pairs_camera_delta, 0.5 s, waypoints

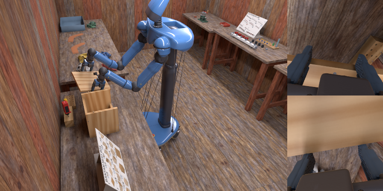R -566 -246 2108, -39 70 60, -79 8 -61, 80. L -428 -44 1956, -37 73 58, -79 8 -61, 80. Base. Camera 1300, 2 -80 -60

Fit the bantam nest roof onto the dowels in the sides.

R: position x=+5 y=-22 z=-25 rotation rx=-1.0 ry=+0.2 rz=-0.7 | L: position x=-2 y=-36 z=-18 rotation rx=+1.0 ry=-0.3 rz=+1.1 grip=-1 | base forward=+0 left=+0 turn_left=+0.0
